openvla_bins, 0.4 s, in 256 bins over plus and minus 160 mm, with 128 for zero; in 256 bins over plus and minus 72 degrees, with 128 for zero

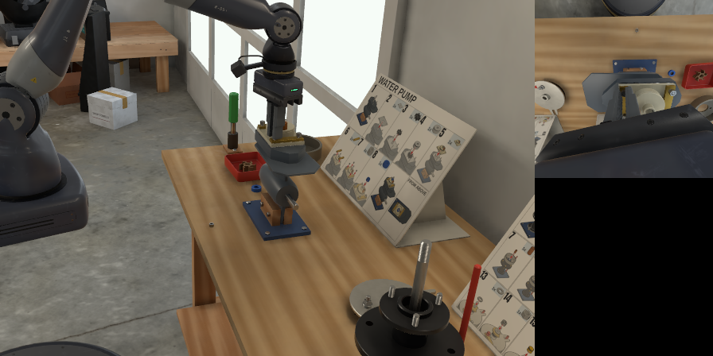R 16 -97 1269, -5 90 43, -56 -38 74, 9. Base. Camera 700, 4 -90 -43

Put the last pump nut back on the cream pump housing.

128 129 129 128 128 128 56 128 128 128
